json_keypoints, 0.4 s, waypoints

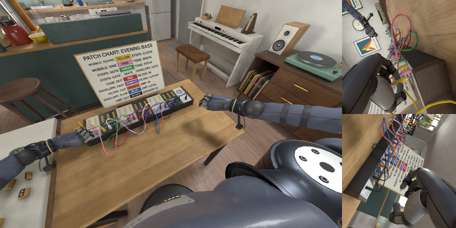R 463 -373 173, 93 -10 -34, 11 99 2, 19, tips 17 23 107, 17 71 108, 6 43 75, -10 40 66, -22 39 59. L 561 249 90, 81 -45 -37, 48 88 0, 1, tips 18 -35 106, 19 -56 108, 6 -45 62, -10 -43 55, -23 -42 51. Base. Camera 120 -29 605, 58 -24 -78, -38 -93 0
{"right": {"points": [350.6, -360.9, 214.2, 460.5, -392.5, 173.0, 465.0, -353.7, 173.7], "thumb": [17.1, 22.9, 106.6], "index": [16.8, 70.8, 107.6], "middle": [6.2, 43.2, 74.6], "ring": [-10.0, 39.9, 66.0], "little": [-21.6, 38.9, 59.3]}, "left": {"points": [463.9, 303.1, 134.8, 566.4, 258.1, 90.3, 556.4, 240.1, 90.4], "thumb": [18.2, -34.9, 106.1], "index": [18.6, -55.6, 108.0], "middle": [6.5, -45.4, 62.0], "ring": [-10.3, -43.0, 55.4], "little": [-22.5, -41.8, 50.9]}, "base": [0.0, 0.0, 0.000]}

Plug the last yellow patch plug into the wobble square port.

{"right": {"points": [350.8, -360.6, 214.2, 460.7, -392.5, 172.9, 465.3, -353.1, 173.7], "thumb": [16.7, 22.0, 107.0], "index": [16.8, 71.2, 107.6], "middle": [6.4, 43.3, 74.0], "ring": [-10.0, 39.8, 66.1], "little": [-21.0, 39.1, 59.2]}, "left": {"points": [462.9, 305.1, 129.8, 565.2, 259.8, 85.3, 555.5, 242.3, 85.3], "thumb": [19.3, -43.4, 101.8], "index": [20.1, -47.4, 103.6], "middle": [6.5, -45.4, 61.9], "ring": [-10.6, -42.4, 55.8], "little": [-22.1, -41.8, 51.1]}}
